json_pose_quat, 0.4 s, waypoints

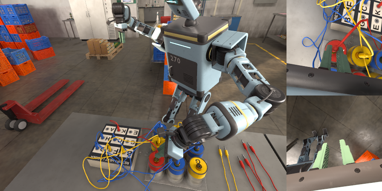R 329 -387 438, 0 1 -100, 0 -100 -1, 26. L 599 367 184, 38 -41 -83, -72 -69 1, 12. Base. Camera 820 614 710, -44 -68 -58, -82 57 -4
{"right": {"position": [0.329, -0.387, 0.438], "rotation": [0.005, -1.000, 0.001, -0.001], "gripper": 0.026}, "left": {"position": [0.599, 0.367, 0.184], "rotation": [0.120, 0.880, -0.374, 0.268], "gripper": 0.012}, "base": [0.000, 0.000, 0.000]}

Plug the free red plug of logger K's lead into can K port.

{"left": {"position": [0.599, 0.367, 0.180], "gripper": 0.000}}
